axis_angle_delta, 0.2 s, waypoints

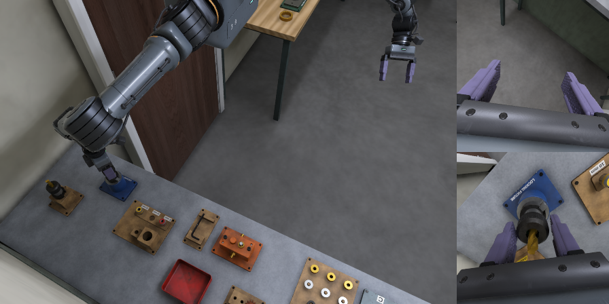R -203 -507 981, 0 0 -100, 87 -49 -1, 52. L 605 285 1063, 25 -70 -67, -90 -43 12, 94. Base. Camera 486 -853 2018, -27 48 -83, 89 45 -3

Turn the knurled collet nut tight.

right position: 0.0 0.0 0.0; gripper: 1.2
left position: 0.0 0.0 0.0
base: 0.0 0.0 0.0
